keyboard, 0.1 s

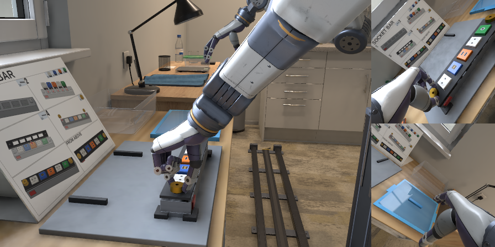R 133 132 1227, 0 100 0, -99 0 14, 96, tips 15 -12 123, 21 106 124, 4 106 125, -13 107 122, -28 104 102. L -13 295 597, -1 100 -2, 87 0 -49, 9, tips 13 -29 124, 19 -62 125, 7 -44 70, -10 -42 62, -22 -41 56. Base. Camera 368, 0 28 96, 100 0 0

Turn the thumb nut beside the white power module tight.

L> x9 thumb -1 -1 0 index 1 1 0
